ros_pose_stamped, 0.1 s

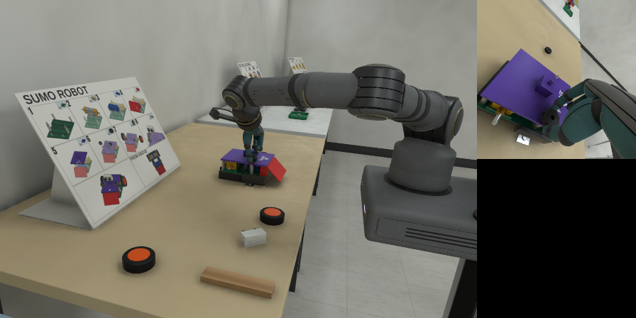R 474 -18 79, 1 1 -100, -29 -96 -1, 10, tips 10 25 104, 16 57 105, 5 37 53. Base. Camera 263 868 378, 26 -91 -32, -96 -29 5
pose: {position: {x: 0.4736, y: -0.0184, z: 0.0789}, orientation: {x: -0.989, y: 0.145, z: -0.003, w: 0.005}}
gripper: {position: 0.0095}
thumb: {thumb_x: 0.0099, thumb_y: 0.0250, thumb_z: 0.1038}
index: {index_x: 0.0165, index_y: 0.0568, index_z: 0.1054}
middle: {middle_x: 0.0052, middle_y: 0.0374, middle_z: 0.0526}
base: {forward: 0.0000, left: 0.0000, turn_left: 0.000}

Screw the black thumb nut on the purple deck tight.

pose: {position: {x: 0.4740, y: -0.0171, z: 0.0796}, orientation: {x: -0.939, y: 0.343, z: 0.002, w: -0.002}}
gripper: {position: 0.0000}
thumb: {thumb_x: 0.0189, thumb_y: 0.0500, thumb_z: 0.0948}
index: {index_x: 0.0175, index_y: 0.0308, index_z: 0.0944}
middle: {middle_x: 0.0052, middle_y: 0.0374, middle_z: 0.0523}
base: {forward: 0.0001, left: 0.0002, turn_left: 0.000}
